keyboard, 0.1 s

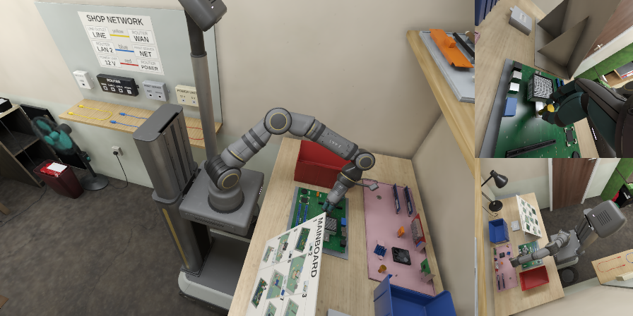R 324 768 513, 0 100 0, -83 0 -56, 12, tips 13 26 105, 20 52 106, 5 51 105. Base. Camera 839, -2 69 72, 100 3 0

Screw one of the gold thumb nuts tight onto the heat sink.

> q11 z4 thumb -1 -2 0 middle 0 2 0
